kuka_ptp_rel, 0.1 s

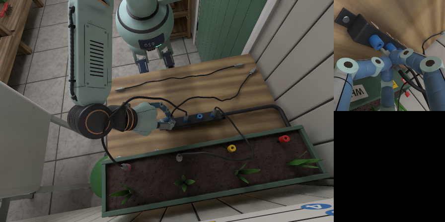R joints 20 46 61 41 87 -130, 563 -48 867, -8 67 -74, -11 73 67, 1, tips 0 -5 141, 11 2 144, -10 1 145. Torso joints 161. Base. Camera 747 -68 1353, -40 4 -92, 28 96 -8

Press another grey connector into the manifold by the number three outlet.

PTP_REL {A1 0.14, A2 0.67, A3 -0.67, A4 0.36, A5 0.63, A6 0.04}
GRIP(10.5)
